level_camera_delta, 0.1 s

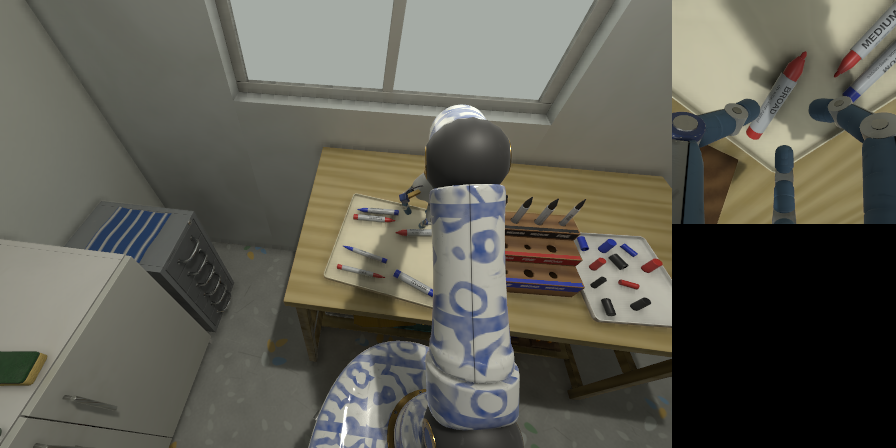R 236 660 544, -4 100 -1, -2 1 100, 48, tips 0 -32 147, 28 16 146, -27 16 147. Base. Camera 750, 0 79 61, 100 0 0

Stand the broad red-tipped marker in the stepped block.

R496519500501494496499t500500500i500500500m500500500 B500500500
